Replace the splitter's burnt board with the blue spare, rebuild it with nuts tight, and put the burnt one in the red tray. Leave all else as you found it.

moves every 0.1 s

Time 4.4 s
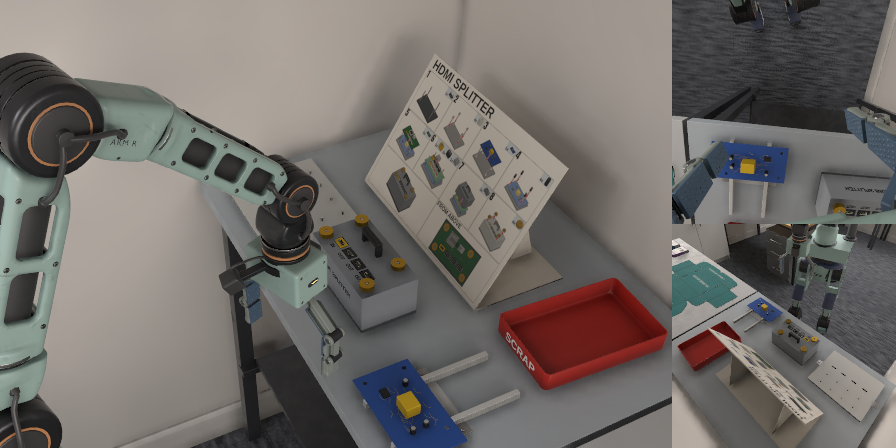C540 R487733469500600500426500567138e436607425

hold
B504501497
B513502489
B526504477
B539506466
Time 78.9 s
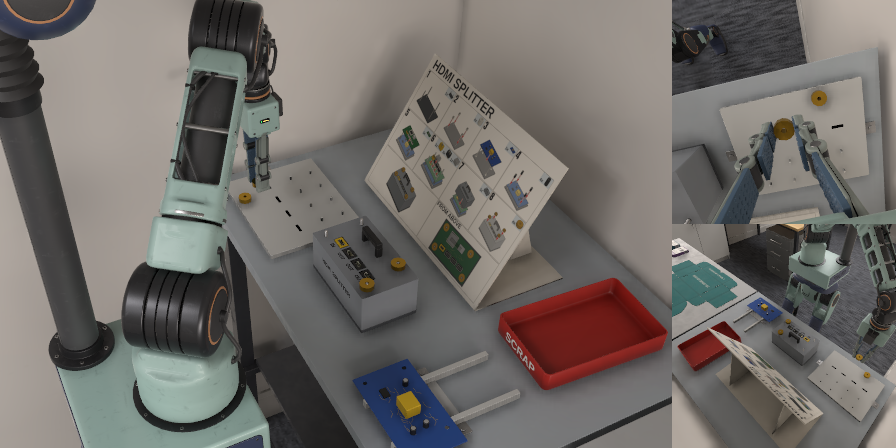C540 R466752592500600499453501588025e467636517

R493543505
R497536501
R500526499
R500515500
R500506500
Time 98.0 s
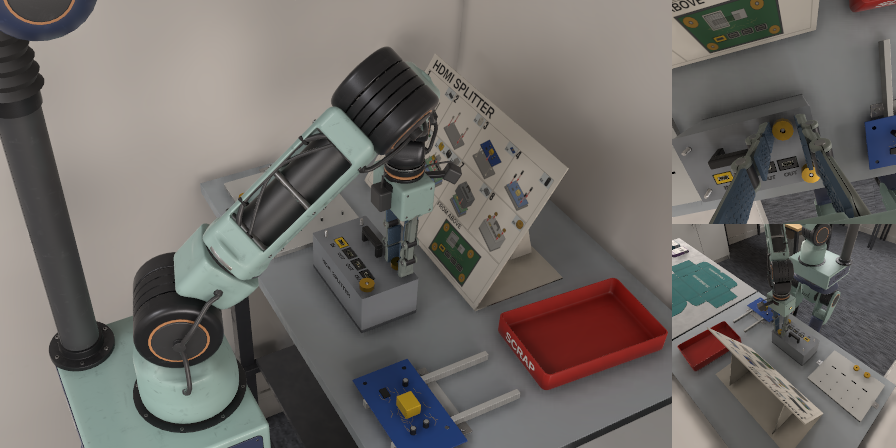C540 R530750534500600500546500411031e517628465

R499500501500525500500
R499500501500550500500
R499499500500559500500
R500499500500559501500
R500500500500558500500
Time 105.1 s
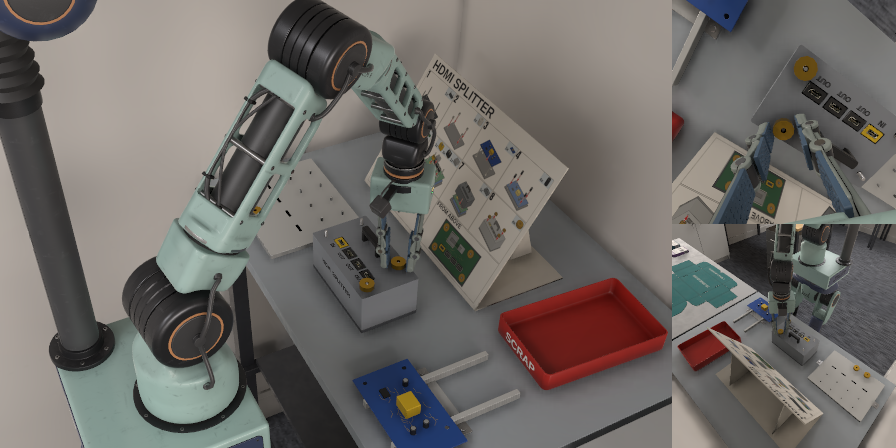C540 R530749535500600500406500534031e498619479

R500500500500558500500
R501500500500559500500e490498509
R501500500500559500500
R500500500500559500500
R500500500500558500500
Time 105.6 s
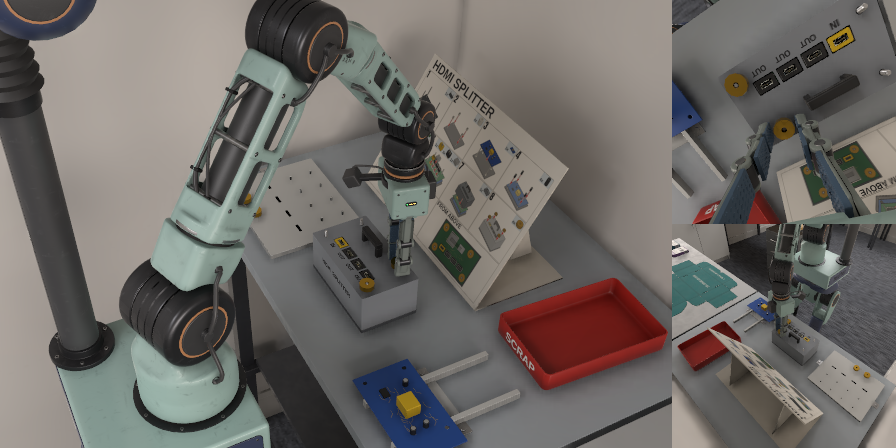C540 R530749535500600500490500599031e491618485

R500500500500559500500
R500500500500558500500
R500500500500559500500
R500500500500559500500
R500500500500559500500
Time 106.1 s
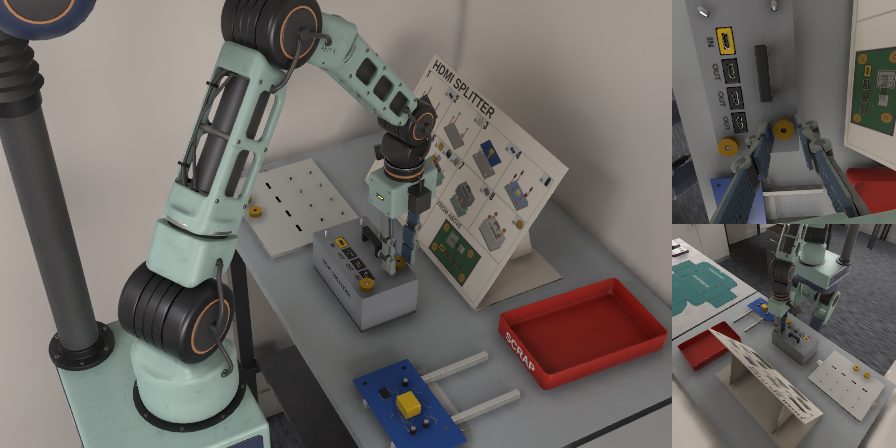C540 R530749535500600500585500553031e484618491

R500500499500559500500
R500501499500555500488
R500501499500534500500
R500500500500511500500
hold
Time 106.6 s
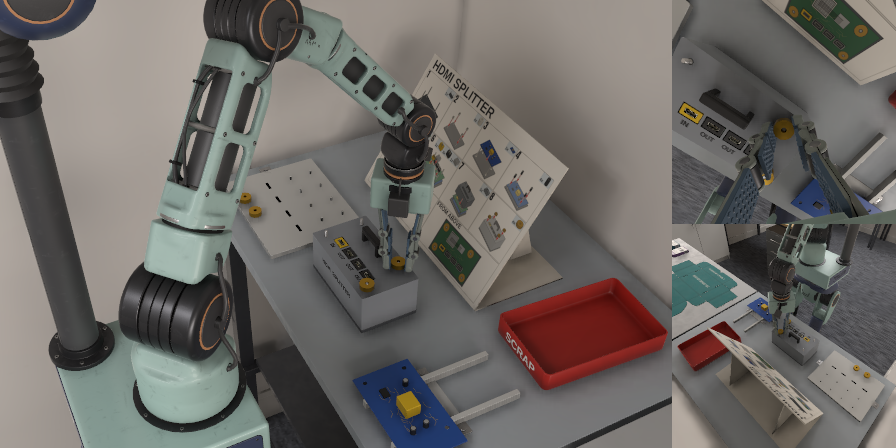C540 R530750534500600500598500480024e479619496

R501499500500496500500
R501499500500475500500
R501499500500452499500
R501499500500442499500
R501499501500442500500
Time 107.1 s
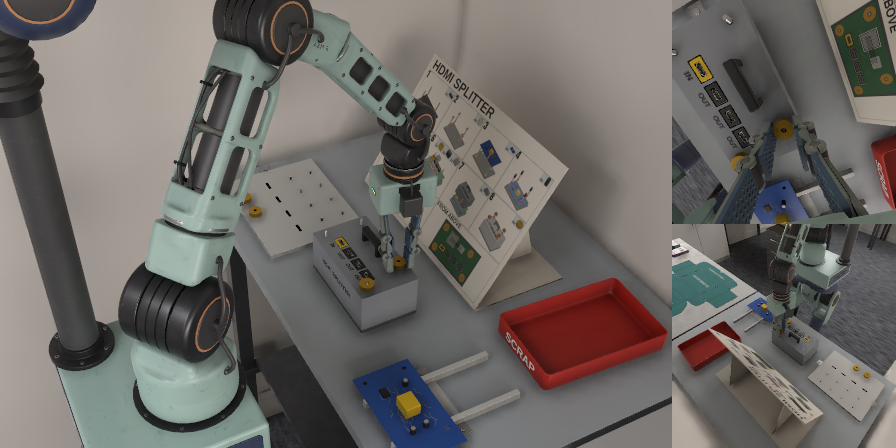C540 R530749534500600500592500539024e483618492

R500499501500442500500
R500499501500441500500
R500499501500441500500
R500499501500441500500
R500499500500440500500
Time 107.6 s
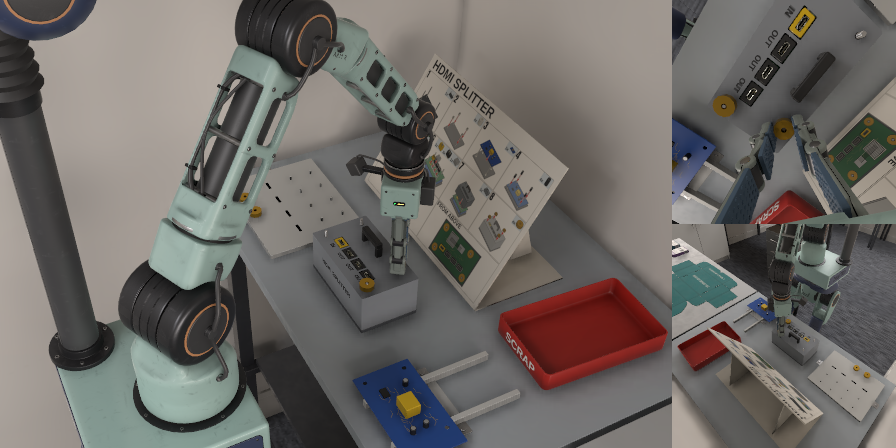C540 R530749535500600500506500600023e490618487

R499499500500441500500
R499499500500441500500
R499499500500441500500e516502486
R499499500500441500500
R499499500500441500500
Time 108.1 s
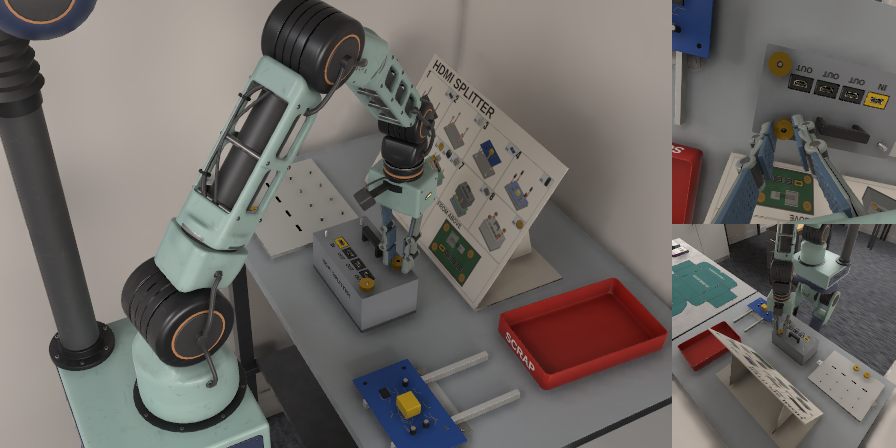C540 R530749535500600500412500548023e498619480

R499499500500441500500
R499499499500441500500
R499499499500441500500
R500499499500441500500
R500499499500441499500
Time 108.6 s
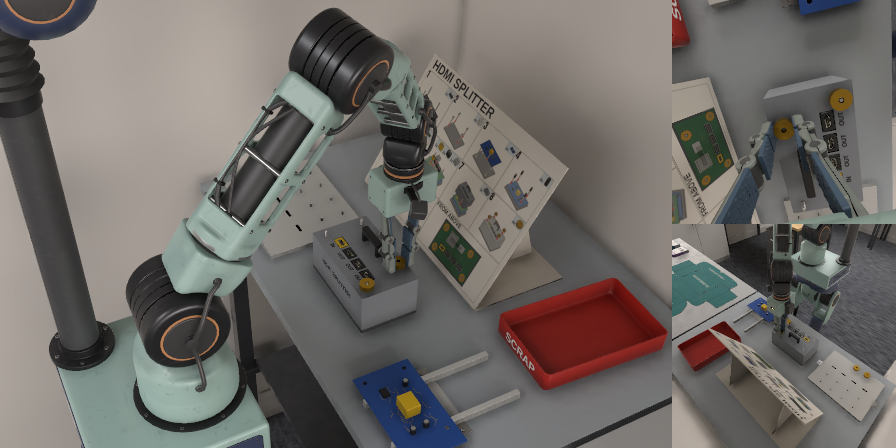C540 R530749535500600500419500442023e506621473

R500499499500441499500
R500499499500441500500
R500499499500441500500
R500499499500441500500
R501499499500445500510
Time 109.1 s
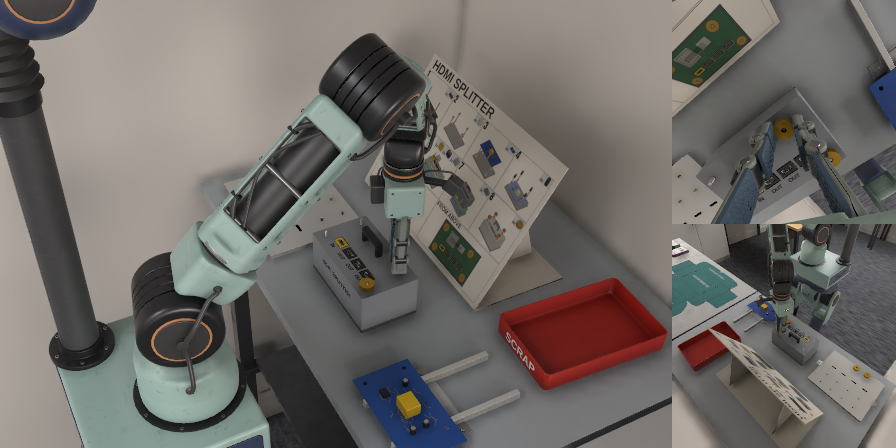C540 R530749535500600500517500401023e514626467

R501499499500465500507
hold
R499500501
hold
R500500500500500500500
hold
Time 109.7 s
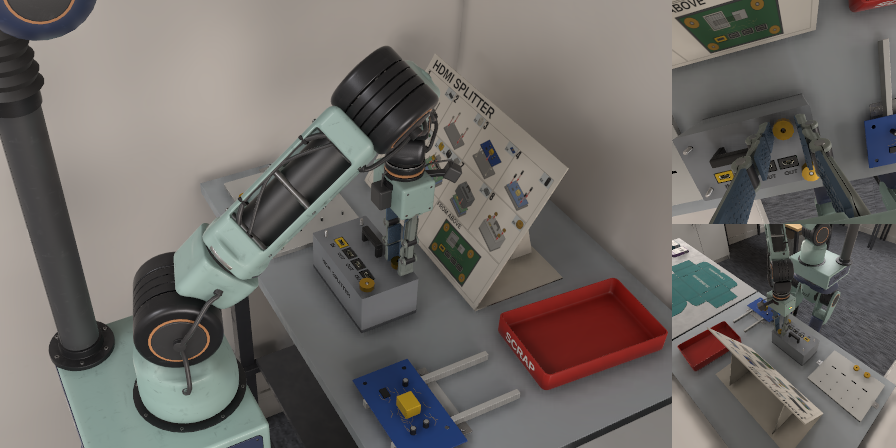C540 R530749534500600500546500411031e517628465

hold
R499500500500525500500
R499501500500550500500
R499500501500559500500
R500500500500560500500
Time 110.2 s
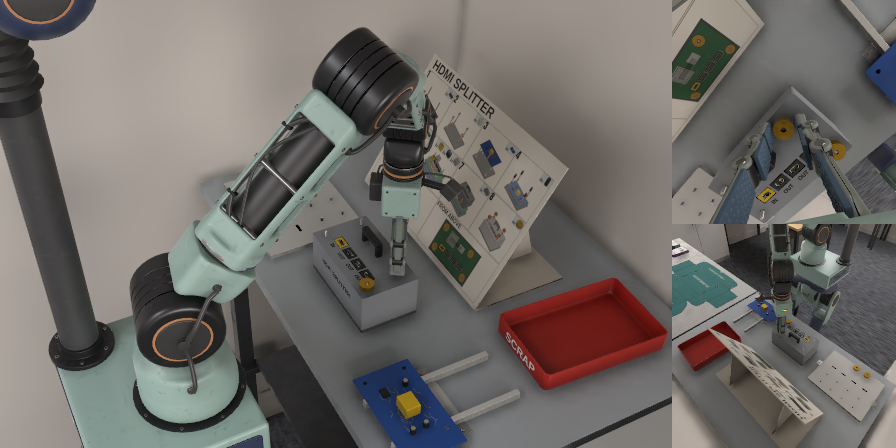C540 R530749534500600500477500403031e512624469

R500500500500559500500e486492510
R500499500500559500500
R500500500500559500500
R500500501500559500500
R500500500500559500500
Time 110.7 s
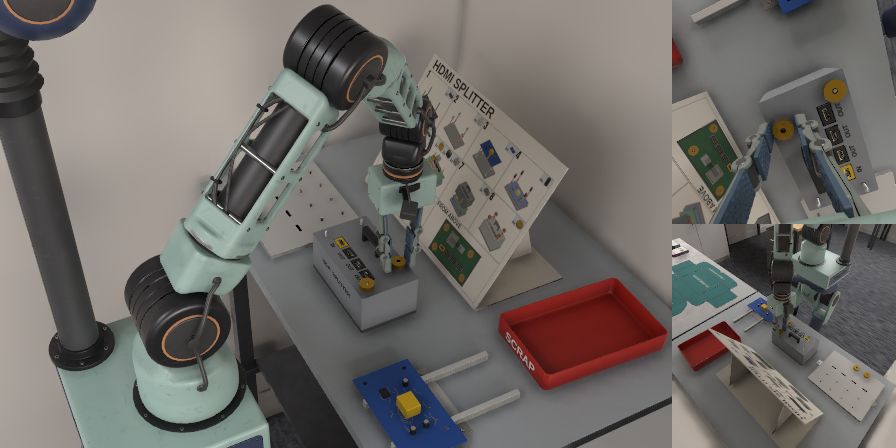C540 R530749535500600500402500478031e503620475

R501499500500559500500
R500500500501559500500
R500500501501559500500
R500500500500559501500
R500500500500559501500
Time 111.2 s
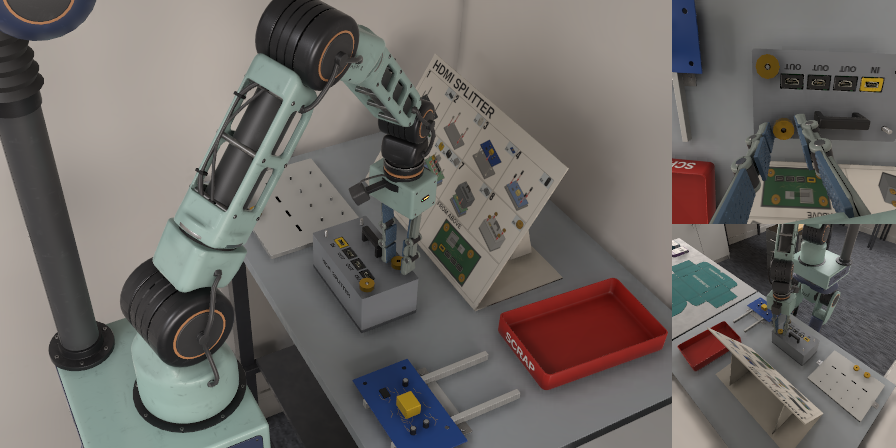C540 R530749535500600500438500579031e495618481

R500500500500559500500
R500500500500559500500
R500500500500558500500
R501500500500559500500
R500500500500559500500
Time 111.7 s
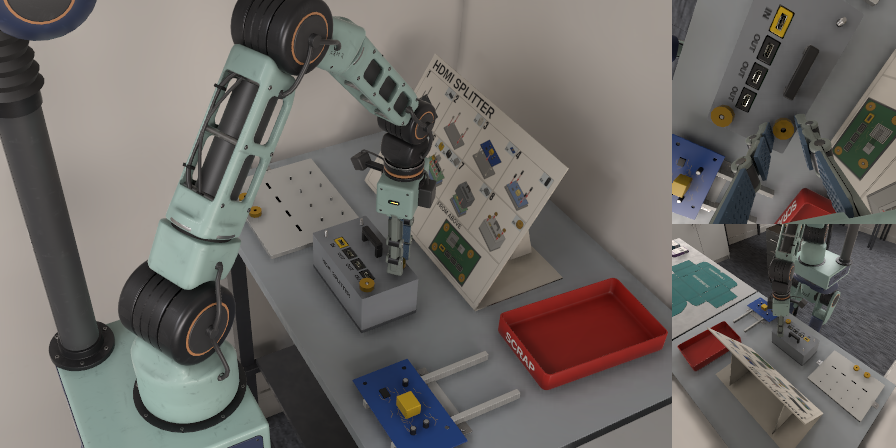C540 R530749535500600500544500590031e488618488

R500500500500558500500
R500500499500559500500
R500500500500558500500
R500501500500559500500
R500501500500554500488
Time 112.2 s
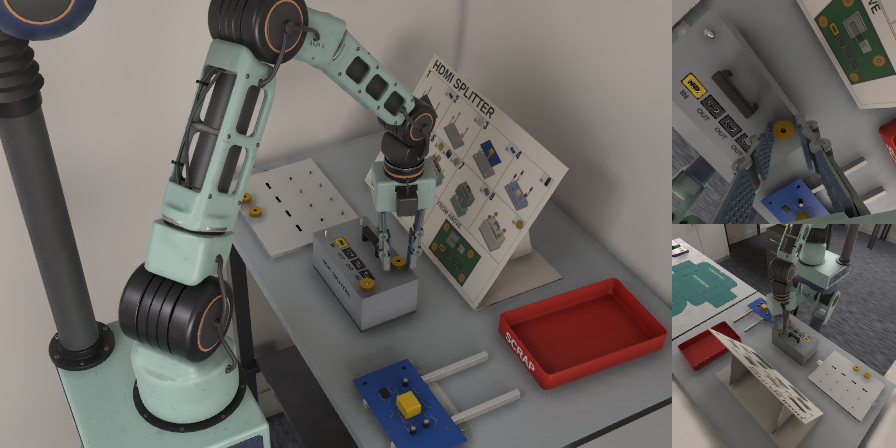C540 R530749535500600500600500500031e481619494

R500500499500534500500e495501504
R500500499500512500500
hold
R501499500500496500500
R501499500500475500500
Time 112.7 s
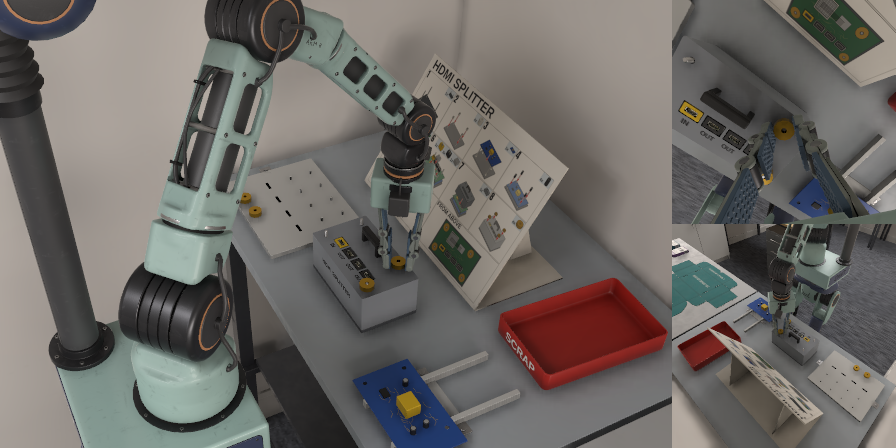C540 R530749535500600500599500487025e479619495

R501499500500452500500
R501499500500442500500
R501498500500442500500
R501498500500441500500
R500498500500440500500
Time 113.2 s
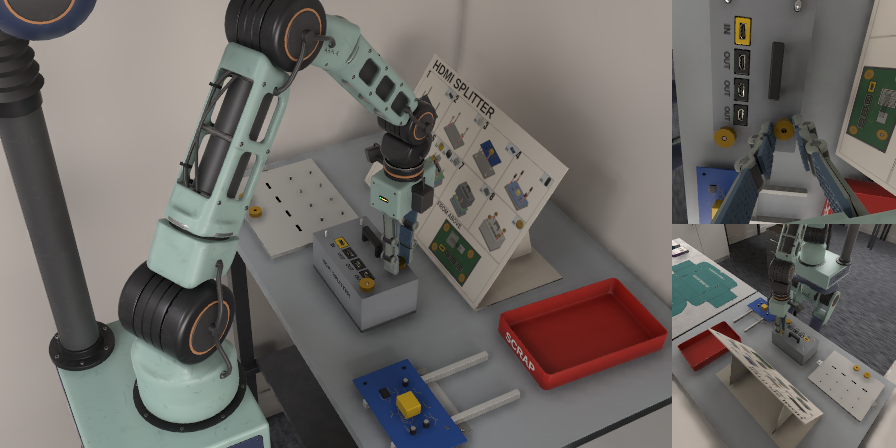C540 R530749535500600500558500582025e486618490

R500498500500442500500
R500497500500441500500
R500497500500440500500
R500499500500441500500
R499500500500442500500
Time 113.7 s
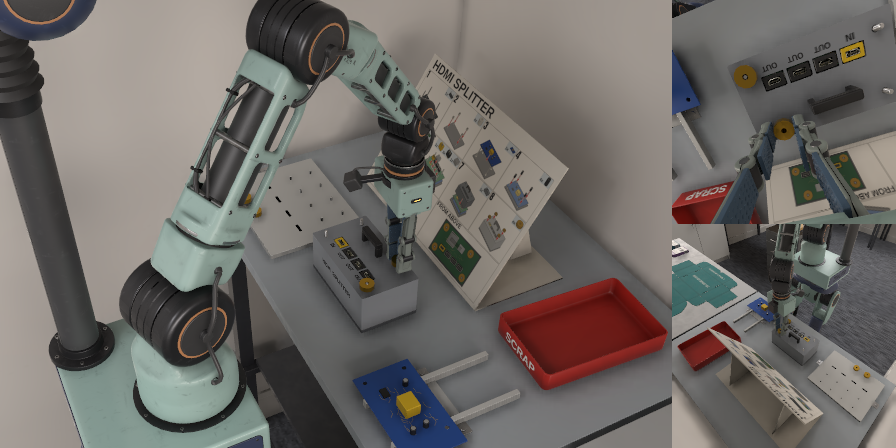C540 R530748535500600500451500587025e493618483

R499500500500445500500
R500500500500467500500
R500500500500489500500
hold
hold
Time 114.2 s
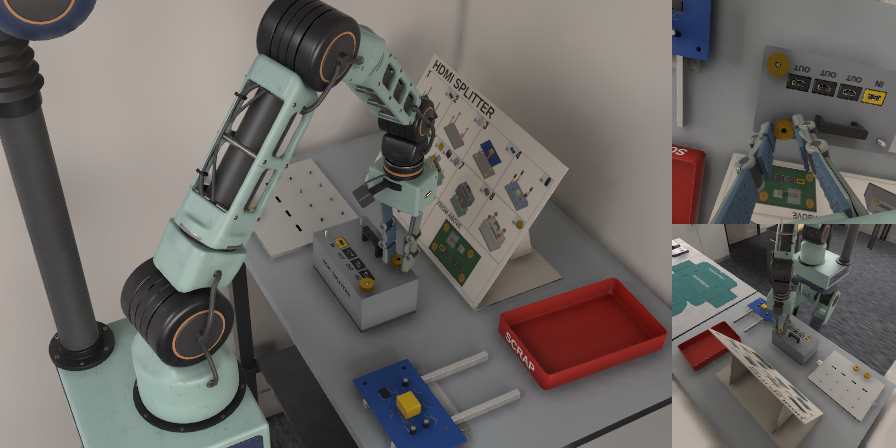C540 R530748535500600500420500560025e496618481

R497484502
R493470506500502500500
R480472515500504500500
R468484525500506500500
R462494530500508500500
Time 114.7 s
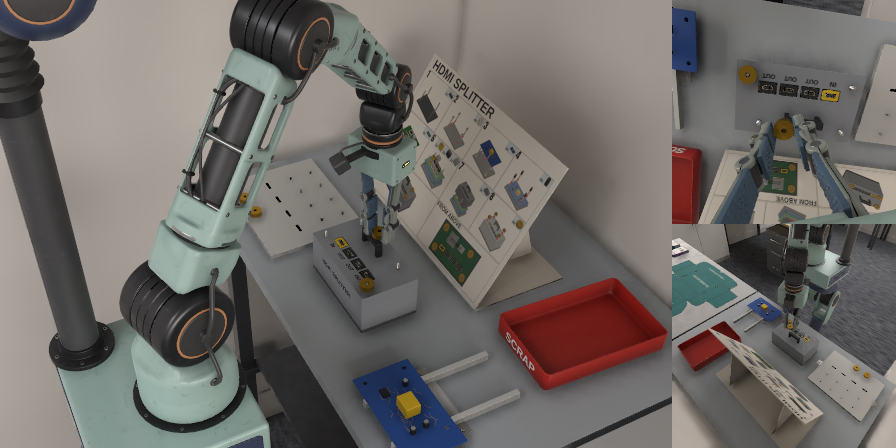C540 R520738543501600500425501566025e488614480

R461498531500509501500
R461500530500509501500
R461500531500508501500
R460500531501508500500
R460500531501508500500
